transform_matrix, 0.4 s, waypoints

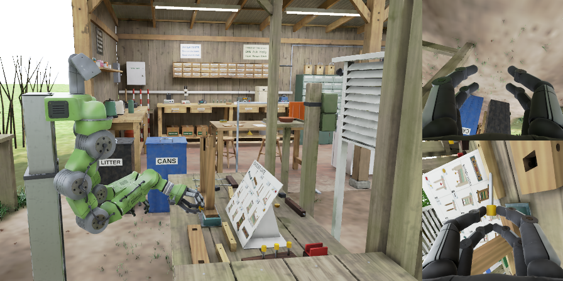R 514 -176 808, 79 -39 -47, -31 39 -87, 12, tips 18 -16 146, 18 12 146, -18 5 146, -18 -5 146. L 360 482 555, 13 33 -93, -99 8 -12, 52, tips 19 34 146, 18 -34 146, -18 -34 146, -18 34 146. Base. Camera 1 -1515 1364, 38 91 -18, 92 -38 1
right matrix: -0.523 -0.315 0.792 0.514 -0.832 0.390 -0.395 -0.176 -0.185 -0.865 -0.466 0.808; gripper: 0.012; thumb: 0.018 -0.016 0.146; index: 0.018 0.012 0.146; middle: -0.018 0.005 0.146; ring: -0.018 -0.005 0.146
left matrix: -0.032 -0.990 0.134 0.360 -0.941 0.075 0.329 0.482 -0.336 -0.115 -0.935 0.555; gripper: 0.052; thumb: 0.019 0.034 0.146; index: 0.018 -0.034 0.146; middle: -0.018 -0.034 0.146; ring: -0.018 0.034 0.146
base: 0.000 0.000 0.000

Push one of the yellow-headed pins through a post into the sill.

right matrix: -0.238 -0.566 0.790 0.509 -0.965 0.042 -0.260 -0.089 0.114 -0.824 -0.556 0.792; gripper: 0.000; thumb: 0.018 -0.002 0.140; index: 0.018 -0.007 0.137; middle: -0.018 -0.013 0.136; ring: -0.018 0.012 0.136
left matrix: -0.018 -0.992 0.123 0.357 -0.943 0.057 0.327 0.488 -0.331 -0.110 -0.937 0.549; gripper: 0.053; index: 0.018 -0.035 0.146; middle: -0.018 -0.035 0.146
